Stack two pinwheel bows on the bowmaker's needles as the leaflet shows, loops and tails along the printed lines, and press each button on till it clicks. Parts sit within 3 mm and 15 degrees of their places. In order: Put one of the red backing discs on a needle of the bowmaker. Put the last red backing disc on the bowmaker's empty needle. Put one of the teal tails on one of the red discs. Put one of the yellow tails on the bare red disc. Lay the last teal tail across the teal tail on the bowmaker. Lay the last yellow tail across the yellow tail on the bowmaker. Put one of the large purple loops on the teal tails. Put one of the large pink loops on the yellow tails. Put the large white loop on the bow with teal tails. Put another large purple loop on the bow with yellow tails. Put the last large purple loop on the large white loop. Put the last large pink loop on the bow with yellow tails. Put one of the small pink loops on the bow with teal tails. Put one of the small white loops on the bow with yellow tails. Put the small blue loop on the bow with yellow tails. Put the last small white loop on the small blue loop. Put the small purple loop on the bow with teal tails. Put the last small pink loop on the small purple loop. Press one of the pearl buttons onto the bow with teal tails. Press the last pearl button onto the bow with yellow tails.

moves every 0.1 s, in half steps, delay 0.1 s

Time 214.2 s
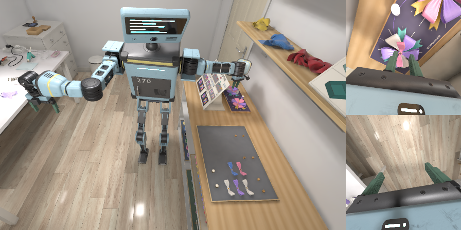C544 R329687438500600500600500497110e405638435 L659717583500600500410500457031e622638516

L508498393
L507500391500504502500
L505500390
L503500392500504500500
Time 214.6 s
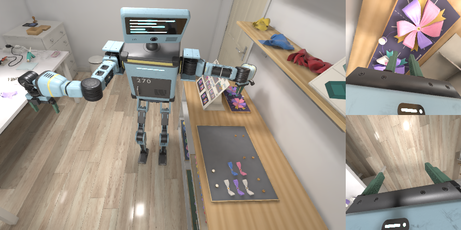C544 R329687438500600500600500497110e405638435 L661717562500600500409500459031e621638500

L500500393500504500500
L497498390500504502500
L494498392500504502500
L492500391500504500500
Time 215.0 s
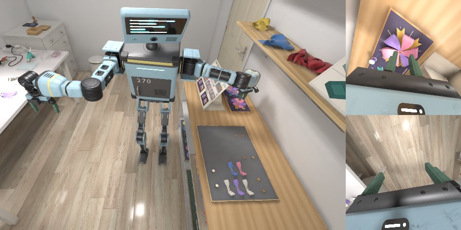C544 R329687438500600500600500497110e405638435 L661716535500600500408500462031e613636477

L492500391500506500500
L488500392
L486500394500504500500
L484500394500506500500
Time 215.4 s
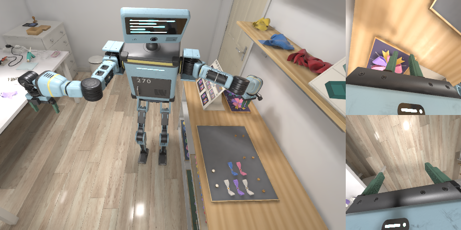C544 R329687438500600500600500497110e405638435 L660716514500600500406500465031e606636465

L480500393e449488445
L478500392500504502500
L475498394500506500500
L473498395500506500500
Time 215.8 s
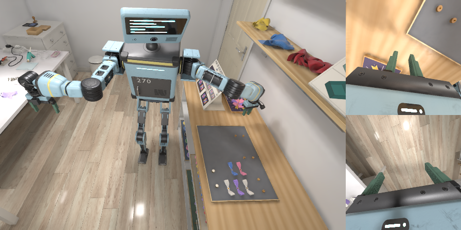C544 R329688438500600500600500497110e405638435 L656716491500600500405500468031e595634452

L471500397500504500500e446492461
L469500396500504500500
L464498397498506500500
L462500399
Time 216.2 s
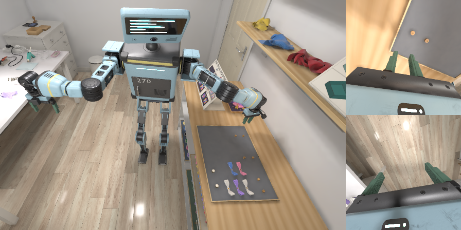C544 R329687438500600500600500497110e405638435 L648716465500600501404500472031e578633441

L460500398500504502500
L458500400500506502500e448498478
L458500400500504500500e449496480
L455498401500504500500e451500482
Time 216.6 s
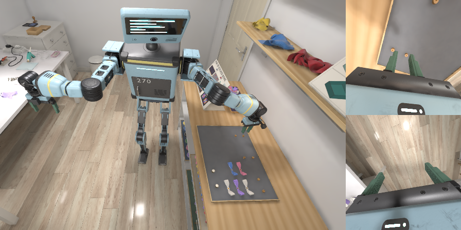C544 R329687438500600500600500497110e405638435 L641716445499600500403500475031e569633437

L451498402500504500500e448502486
L448498404500504500500e454504487
L448500406500504500500e457506490
L448502408500504500500e459510492
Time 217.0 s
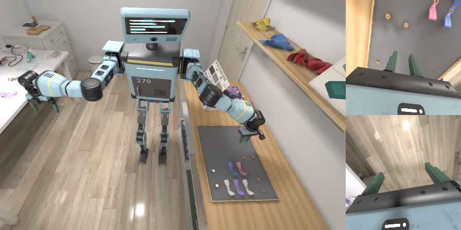C544 R329687438500600500600500497110e405638435 L630715424500600500402500478031e558633433

L447498410498504500500e466508494
L450500423e472508496
L457500437e480506497
L473500459500502500500
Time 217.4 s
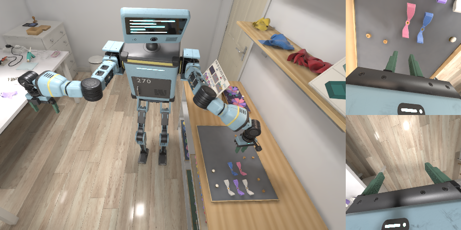C544 R329687438500600500600500497110e405638435 L618715403500600500402500481031e550636432

L485500476
L494500490
hold
hold
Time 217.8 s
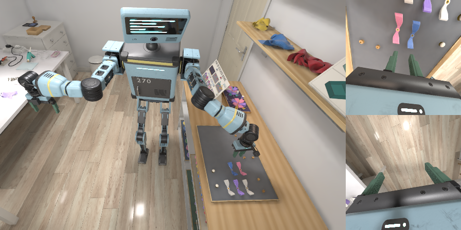C544 R329688438500600500600500497110e405638435 L615716398500600501402500481031e549636432

hold
B501500500
B508501501
B521503503
B535505505
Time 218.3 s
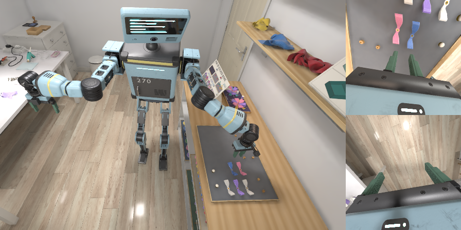C544 R329687436500600500600500497110e406638431 L615715397500600500402500481031e550636428

B547507507
L500506492 B555508508
B558509509
L500500500 B556509509
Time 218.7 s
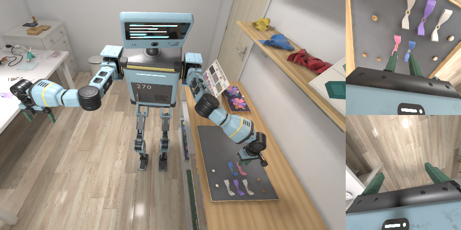C544 R334687411500600500600500500110e411638407 L620716378500600500402500479031e555636407

B549507508
B539506506
B527504504
B512502501
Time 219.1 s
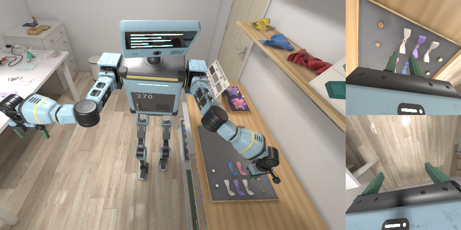C544 R338688388500600500600500502110e415638390 L626716361500600501403500477031e559636393

hold
hold
hold
hold
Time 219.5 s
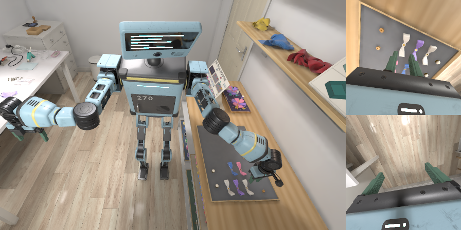C544 R339687386500600500600500502110e416638387 L626715360500600500403500477031e560636390

hold
hold
hold
hold
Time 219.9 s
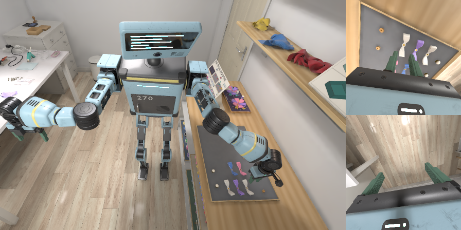C544 R339688386500600500600500502110e416638387 L626716359500600500403500477031e560636390

hold
L499518498
L499534496
L501550498
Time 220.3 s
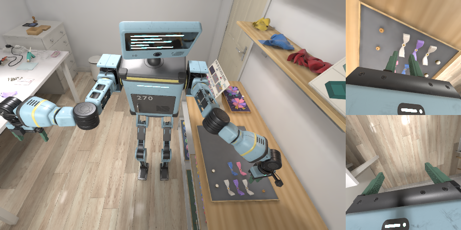C544 R339687386500600500600500502110e416638387 L626717359500600500403500477031e560637390

L500558500
L500550500
L500532500
L500514500
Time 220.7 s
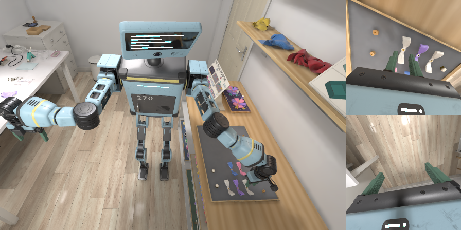C544 R339687386500600500600500502110e416638387 L626729359500600501403500477031e562646391

hold
L500500500
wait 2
L498510501
L497522503
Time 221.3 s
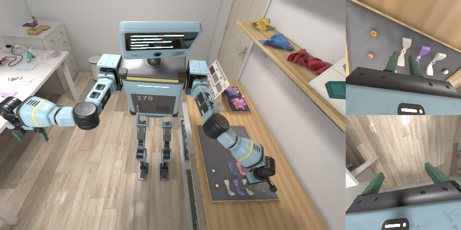C544 R339687386500600500600500502110e416638387 L626730359500600500403500477031e562647391

L499530502e507512504
L500530500
L500524500
L500518500
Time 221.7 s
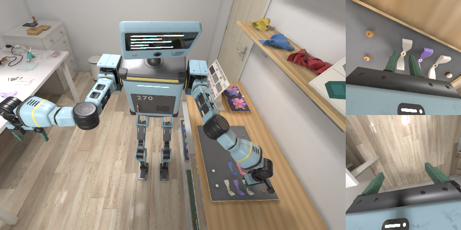C544 R339687386500600500600500502110e416638387 L626736359500600501403500477031e564650392

L500508500
L500504500
hold
L500502500500500500470
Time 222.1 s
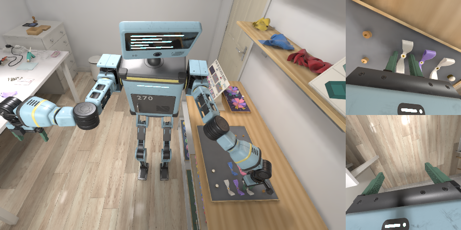C544 R339687386500600500600500502110e416638387 L626738359500600500403500477031e564651392

hold
hold
hold
hold
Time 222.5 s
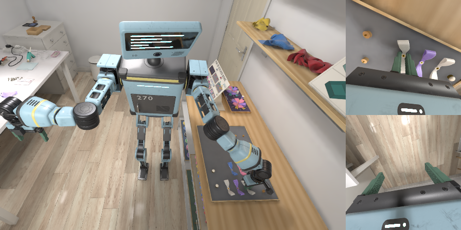C544 R339687386500600500600500502110e416638387 L626738359500600500403500477012e564651392

hold
L500482500
L500460500
L501434504
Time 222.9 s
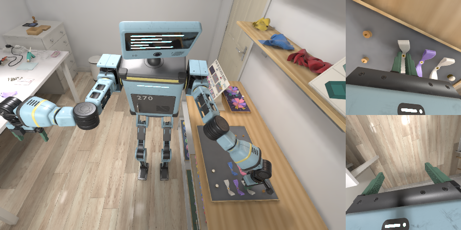C544 R339688386500600500600500502110e416638387 L626737359500600501403500477012e563650392

L504422514e486444492
L512428537500498500500e490442493
L521444564502496501500e495452496
L529468587e504468499
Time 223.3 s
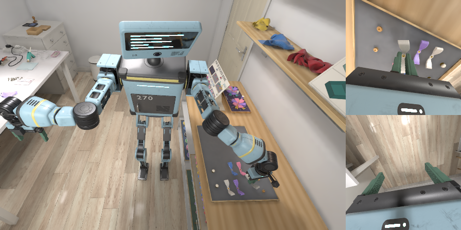C544 R339688386500600500600500502110e416638387 L628720365500600500403500476012e560637390

L535482597500498500500e514476502
L533496603500496500500e522484504
L531498602502496501500e529490506
L531500604502496501500e533492509
